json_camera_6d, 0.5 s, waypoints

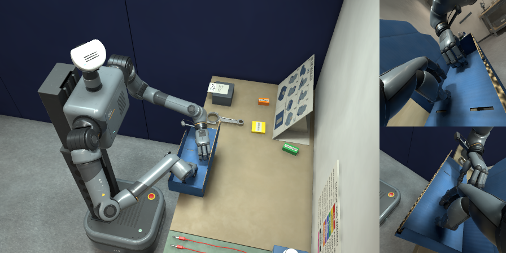R -15 252 1854, 0 70 71, 32 -67 67, 32, tips 17 23 123, 26 71 124, 6 71 125, -15 71 121. L 62 152 1918, 10 93 34, -11 -33 94, 31, tips 17 -23 124, 26 -70 125, 6 -71 124, -15 -70 121. Base. Camera 2406, -2 -64 -77
{"right": {"position": [-0.015, 0.252, 1.854], "rotation": [-0.947, -0.226, 0.227, 0.320, -0.673, 0.666], "gripper": 0.032, "thumb": [0.017, 0.023, 0.123], "index": [0.026, 0.071, 0.124], "middle": [0.006, 0.071, 0.125], "ring": [-0.015, 0.071, 0.121]}, "left": {"position": [0.062, 0.152, 1.918], "rotation": [-0.989, 0.133, -0.066, -0.108, -0.332, 0.937], "gripper": 0.031, "thumb": [0.017, -0.023, 0.124], "index": [0.026, -0.070, 0.125], "middle": [0.006, -0.071, 0.124], "ring": [-0.015, -0.070, 0.121]}, "base": [0.000, 0.000, 0.000]}

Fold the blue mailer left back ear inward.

{"right": {"position": [-0.018, 0.259, 1.860], "rotation": [-0.949, -0.227, 0.219, 0.315, -0.661, 0.681], "gripper": 0.034, "thumb": [0.017, 0.022, 0.124], "index": [0.026, 0.075, 0.125], "middle": [0.006, 0.071, 0.125], "ring": [-0.015, 0.071, 0.121]}, "left": {"position": [0.052, 0.133, 1.934], "rotation": [-0.986, 0.146, -0.078, -0.123, -0.330, 0.936], "gripper": 0.031, "thumb": [0.017, -0.023, 0.123], "index": [0.026, -0.070, 0.125], "middle": [0.006, -0.071, 0.124], "ring": [-0.015, -0.074, 0.122]}, "base": [0.000, 0.000, 0.000]}
